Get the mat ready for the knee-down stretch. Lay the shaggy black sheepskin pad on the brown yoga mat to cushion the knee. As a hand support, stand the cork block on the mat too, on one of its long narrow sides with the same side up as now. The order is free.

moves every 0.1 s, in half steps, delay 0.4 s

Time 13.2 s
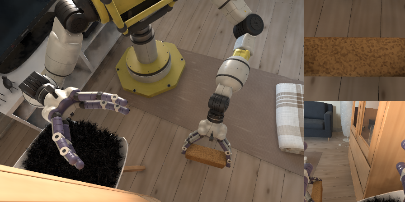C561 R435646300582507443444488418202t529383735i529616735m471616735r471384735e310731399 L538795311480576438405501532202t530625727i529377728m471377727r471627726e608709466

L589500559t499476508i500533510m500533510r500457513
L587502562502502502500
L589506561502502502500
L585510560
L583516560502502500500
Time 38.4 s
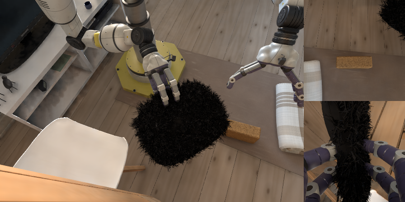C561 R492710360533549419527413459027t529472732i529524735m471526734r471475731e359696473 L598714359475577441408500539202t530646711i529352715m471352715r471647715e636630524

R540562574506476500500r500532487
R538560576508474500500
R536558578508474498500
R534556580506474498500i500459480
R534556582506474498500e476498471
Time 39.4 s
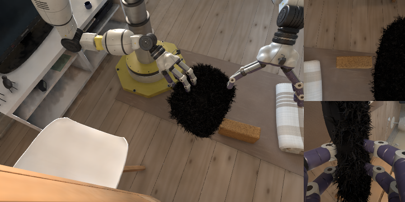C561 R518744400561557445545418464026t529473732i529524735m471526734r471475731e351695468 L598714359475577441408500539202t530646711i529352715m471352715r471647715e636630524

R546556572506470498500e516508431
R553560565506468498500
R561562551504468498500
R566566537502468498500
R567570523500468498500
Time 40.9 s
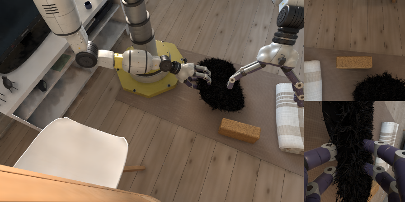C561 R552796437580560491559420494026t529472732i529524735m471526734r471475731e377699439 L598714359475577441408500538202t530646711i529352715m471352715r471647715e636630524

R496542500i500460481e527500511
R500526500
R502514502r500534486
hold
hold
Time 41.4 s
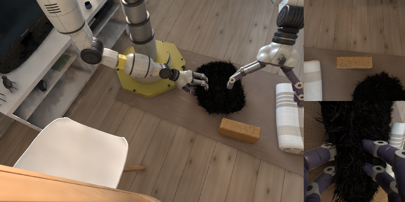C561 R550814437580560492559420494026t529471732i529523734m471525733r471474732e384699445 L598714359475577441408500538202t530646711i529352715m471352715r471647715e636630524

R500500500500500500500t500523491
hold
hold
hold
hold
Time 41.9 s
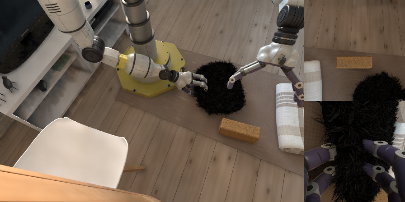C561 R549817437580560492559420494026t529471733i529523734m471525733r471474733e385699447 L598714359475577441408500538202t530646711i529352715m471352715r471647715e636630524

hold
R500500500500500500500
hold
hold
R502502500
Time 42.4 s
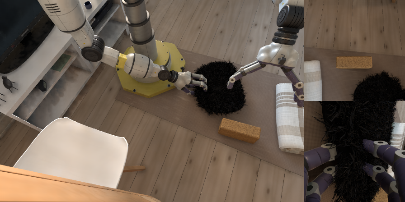C561 R549816437581558492557418494026t529471733i529523734m471525733r471474733e384699449 L598714359475577441408500538202t530646711i529352715m471352715r471647715e636630524

hold
hold
hold
R506510500499500512500t500522492i500462482m500466485r500533486
R508514500499500518500t500509496i500480490m500483492r500517493
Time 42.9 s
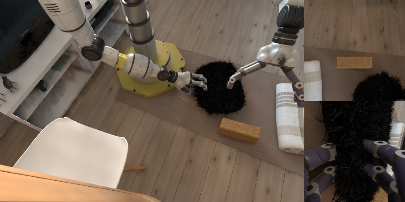C561 R549815437582556492556417493026t529471733i529523734m471525733r471474733e384699451 L598714359475577441408500539202t530646711i529352715m471352715r471647715e636630524

R508508500501500516500t500487501i500512499m500512500r500489501
R504502500501500512500t500475501i500531500m500529501r500472501
R504500500501498512500t500478501i500531501m500529501r500473501
R502502500501498512500t501483500i500527501m500525501r500475500
R496502500501500512500t501485500i500514500m500516500r500478500
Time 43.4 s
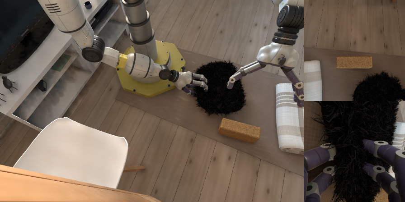C561 R549817437579560491560420494033t529467733i529526734m471528733r471470733e385699448 L598714359475577441408500539202t530646711i529352715m471352715r471647715e636630524

R492502500501500512500t501487501i500501500m500502500r500481500
R490502501503500512500t500488501i500495500m500495500r500485500 L500500500
R488500501503500512500t500500501m500495500r500502500
R482496501503500512500t500510499i500489499m500489499r500515499
R476492501501500514500t500517498i500482497m500482497r500525497
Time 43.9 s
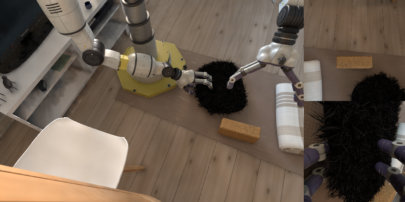C561 R551814437575565491565424494093t530444733i529562734m471563734r471444734e386699441 L598714359475577441408500538202t530646711i529352715m471352715r471647715e636630524

R476484503503498514500t500515498m500484498r500521497
R476482505503498512500t500507500i500493500m500494500r500509500e488492457 L500500500
R478476503503498510500t500501501i500500501m500501501r500501501
R484464503500498508500r500500501
R488446501
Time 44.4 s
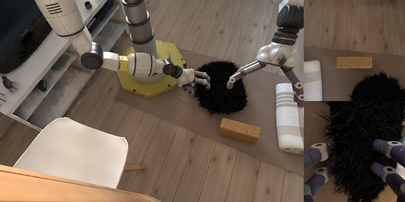C561 R547813438568573492572431492071t530453733i529550733m471549733r471455733e385698434 L598714359475577441408500539202t530646711i529352715m471352715r471647715e636630524

R494428500i500499500m500499500r500501500
R496414500
R498410500e478494471
R498416500t500493500i500502500m500502500r500492500e483494473
R498422500t500488500i500507500m500506500r500487500e487494479
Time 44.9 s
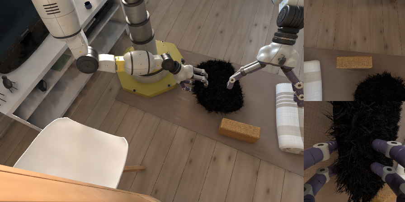C561 R542803439564577493576436493071t530454734i529550734m471551734r471456734e380697426 L598714359475577441408500539202t530646711i529352715m471352715r471647715e636630524

R498440500i500506500e491496486
R500460500r500495500e496498492
R502482500
R502492500
hold
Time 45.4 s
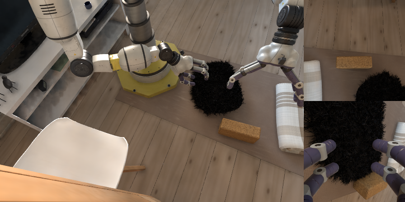C561 R540780439563577493577436493083t530445734i529554734m471554734r471446734e374695420 L598714359475577441408500539202t530646711i529352715m471352715r471647715e636630524

hold
hold
hold
hold
hold
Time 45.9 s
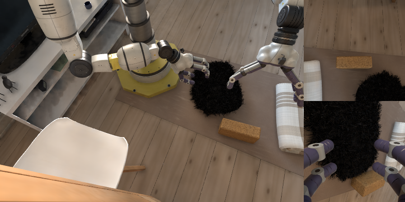C561 R540777439563577493577436493088t530443734i529556734m471556734r471444734e373695419 L598714359475577441408500539202t530646711i529352715m471352715r471647715e636630524

hold
hold
hold
hold
hold
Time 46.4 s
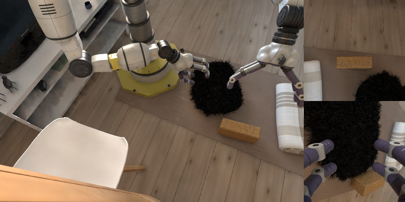C561 R540777439563577493577436493088t530443734i529556734m471556734r471444734e373695419 L598714359475577441408500539202t530646711i529352715m471352715r471647715e636630524

done
